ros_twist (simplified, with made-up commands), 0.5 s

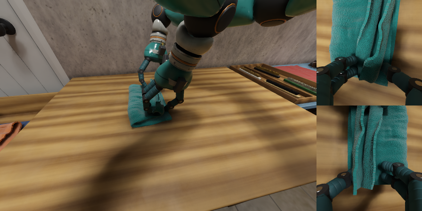R 470 -301 840, -18 39 -90, 46 84 27, 41, tips 0 -29 145, 12 29 146, -12 28 146. L 350 -227 838, 32 14 -94, -47 -84 -29, 40, tips 0 29 146, 12 -28 146, -12 -28 146. Base. Head -43 40. Camera 170 -58 1051, 56 -52 -64, -68 -73 0

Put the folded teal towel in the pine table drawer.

right_twist: {linear: {x: -0.021, y: -0.032, z: 0.001}, angular: {x: -0.15, y: 0.09, z: 0.00}}
right_gripper: {position: 0.041}
right_thumb: {thumb_x: 0.000, thumb_y: 0.000, thumb_z: 0.000}
right_index: {index_x: 0.000, index_y: 0.000, index_z: 0.000}
right_middle: {middle_x: 0.000, middle_y: 0.000, middle_z: 0.000}
left_twist: {linear: {x: -0.021, y: -0.033, z: -0.001}, angular: {x: -0.15, y: 0.09, z: 0.00}}
left_gripper: {position: 0.040}
left_thumb: {thumb_x: 0.000, thumb_y: 0.000, thumb_z: 0.000}
left_index: {index_x: 0.000, index_y: 0.000, index_z: 0.000}
left_middle: {middle_x: 0.000, middle_y: 0.000, middle_z: 0.000}
cmd_vel: {linear: {x: 0.000, y: 0.000}, angular: {z: 0.000}}
head: {pan: 0.00, tilt: 0.00}
